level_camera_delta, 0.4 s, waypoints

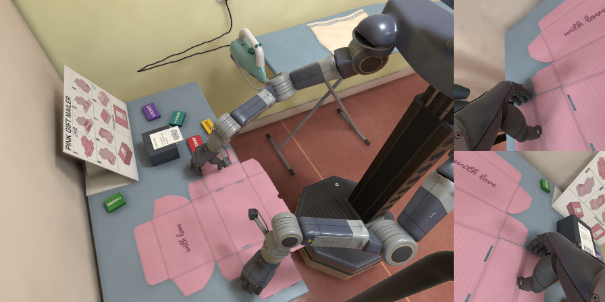R -95 933 581, 18 98 8, -97 19 -15, 60, tips 15 10 124, 22 84 125, 4 85 125, -12 85 122, -27 87 109. L 63 932 219, 18 98 8, 76 -19 62, 61, tips 15 -10 124, 21 -86 126, 4 -85 125, -12 -85 122, -27 -87 109. Base. Camera 954, -3 81 58, 100 3 0

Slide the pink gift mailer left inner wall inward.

R537501510501503498499t500500500i499499501m500499500r500500500 L531503507501502498499t500500500i500503500m500499500r500500500 B500500500
